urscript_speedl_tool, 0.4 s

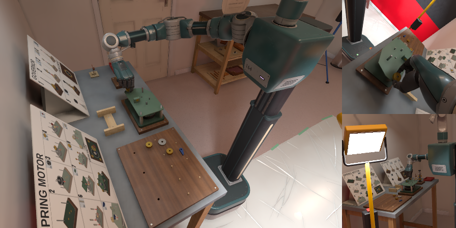R -171 573 760, 0 100 0, 63 0 -78, 13, tips 16 27 124, 15 64 125, 7 45 62, -10 43 56, -22 42 51. Base. Camera 671, 5 70 72, 100 -7 0

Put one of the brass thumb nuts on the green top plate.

speedl(in_tool([-0.002, -0.003, -0.001, 0.02, 0.00, 0.41]), a=5)
rq_move(255)
set_thumb([0.000, 0.000, 0.000])
set_index([0.000, 0.000, 0.000])
set_middle([0.000, 0.000, 0.000])
set_ring([0.000, 0.000, 0.000])
set_little([0.000, 0.000, 0.000])
set_base([0.000, 0.000, 0.000])
